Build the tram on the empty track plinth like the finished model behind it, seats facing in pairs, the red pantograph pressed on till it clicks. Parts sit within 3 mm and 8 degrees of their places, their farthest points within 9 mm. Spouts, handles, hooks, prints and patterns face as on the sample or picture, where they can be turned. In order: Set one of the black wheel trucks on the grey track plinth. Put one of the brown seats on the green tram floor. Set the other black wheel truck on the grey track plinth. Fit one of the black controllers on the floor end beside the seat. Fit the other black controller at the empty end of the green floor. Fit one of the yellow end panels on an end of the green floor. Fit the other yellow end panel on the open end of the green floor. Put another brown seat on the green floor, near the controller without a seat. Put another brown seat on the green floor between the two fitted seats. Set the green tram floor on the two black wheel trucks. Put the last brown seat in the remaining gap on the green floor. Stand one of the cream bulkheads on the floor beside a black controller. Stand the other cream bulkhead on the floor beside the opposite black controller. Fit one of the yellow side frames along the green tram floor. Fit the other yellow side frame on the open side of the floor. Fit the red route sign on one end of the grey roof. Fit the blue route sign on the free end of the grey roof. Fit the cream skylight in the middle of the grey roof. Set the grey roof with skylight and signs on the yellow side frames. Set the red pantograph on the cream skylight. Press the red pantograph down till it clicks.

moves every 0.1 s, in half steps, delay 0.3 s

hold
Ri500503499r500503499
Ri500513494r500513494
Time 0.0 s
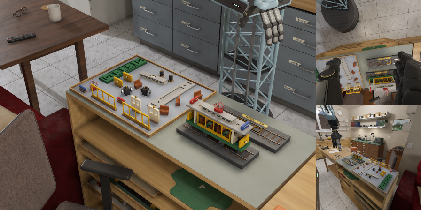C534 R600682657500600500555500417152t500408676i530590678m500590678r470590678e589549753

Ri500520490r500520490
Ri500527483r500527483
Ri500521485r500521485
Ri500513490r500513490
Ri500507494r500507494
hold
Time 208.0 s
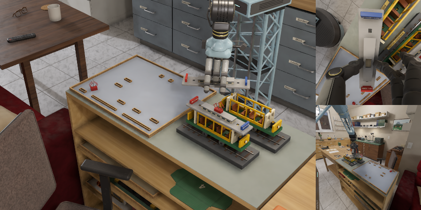C534 R556716627497600499482499402023t500476675i530594676m500522677r470594676e573577719

R583482431498548500500
R577496437498538500500
R563520451500522500500
R542536466
R520538482
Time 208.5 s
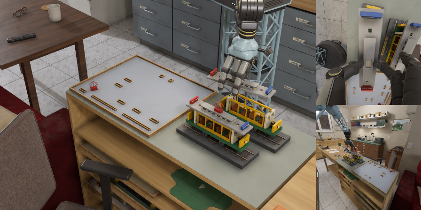C534 R579707608497600501435498424023t500476675i530594676m500522677r470594676e590583710

R506528494498500500500
R500518500
R500510502
hold
hold
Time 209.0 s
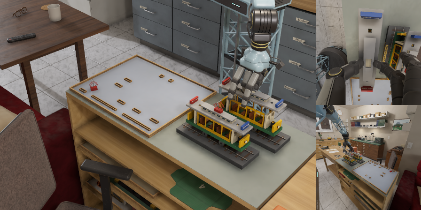C534 R587715601496600501430498428023t500476675i530594676m500522677r470594676e596593703

hold
hold
hold
hold
R498496500
hold
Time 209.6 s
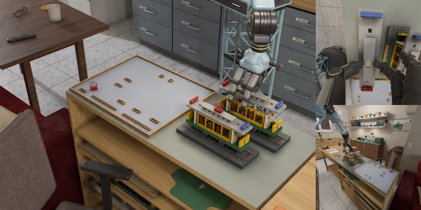C534 R587716601497600501430498428023t500476675i530594676m500522677r470594676e596593703

hold
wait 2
R500502502
R500506502
R500508502
R500508500502502502500
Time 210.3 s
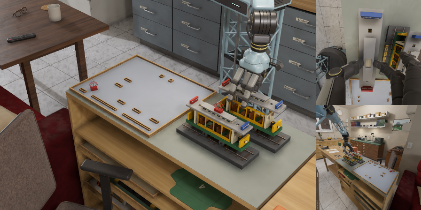C534 R587716601497600501430498428023t500476675i530594676m500522677r470594676e596593703

R500508500
R500510500
R500510502
R500510502
R500510502
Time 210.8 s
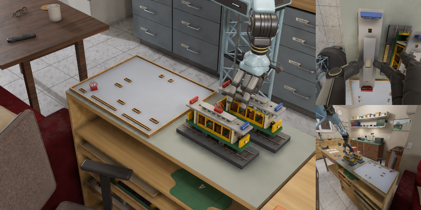C534 R587719601496600502430498429023t500476675i530594676m500522677r470594676e596595702

R502510500
R500508500
R500508500
R500510502
R500512502
